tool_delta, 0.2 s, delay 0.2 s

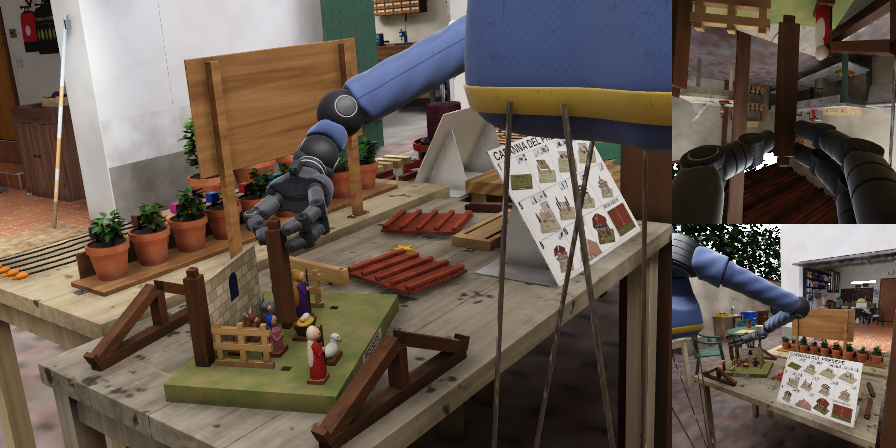R -115 313 1109, -23 27 -94, 97 -2 -24, 17, tips 0 -20 176, 15 20 178, -15 20 178. Base. Camera 554, -2 26 96, 100 9 0

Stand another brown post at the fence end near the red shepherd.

R545494520502497499485t500529486i500477491m500476491 B500500500
